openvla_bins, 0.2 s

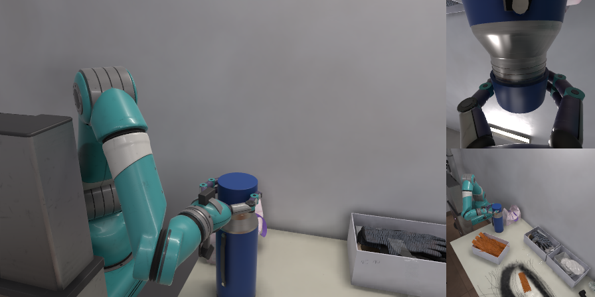R 25 82 678, 51 -30 80, -86 -18 48, 71, tips 0 -44 122, 10 41 123, -10 41 123. Camera 566, 0 -94 -35

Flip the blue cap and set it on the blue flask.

128 137 131 128 128 128 135 128 128 128 128 128 128 128 128 128
